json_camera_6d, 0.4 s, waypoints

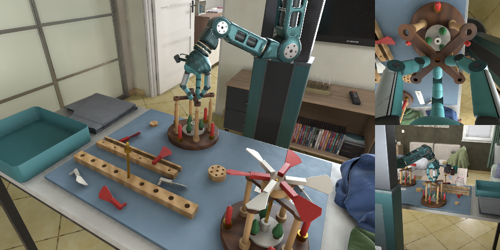R 35 -110 903, -1 86 52, 92 -20 35, 20, tips 0 -24 152, 21 12 151, -6 3 152. Base. Camera 566, 1 -86 -52
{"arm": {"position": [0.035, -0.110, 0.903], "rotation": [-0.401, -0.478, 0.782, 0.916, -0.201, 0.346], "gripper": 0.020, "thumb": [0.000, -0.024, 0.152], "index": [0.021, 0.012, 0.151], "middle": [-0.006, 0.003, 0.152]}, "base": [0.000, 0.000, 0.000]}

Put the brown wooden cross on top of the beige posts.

{"arm": {"position": [0.036, -0.104, 0.907], "rotation": [-0.393, -0.506, 0.768, 0.918, -0.176, 0.354], "gripper": 0.004, "thumb": [0.000, -0.013, 0.148], "index": [0.009, 0.005, 0.146], "middle": [0.006, -0.004, 0.144]}, "base": [0.000, 0.000, 0.000]}
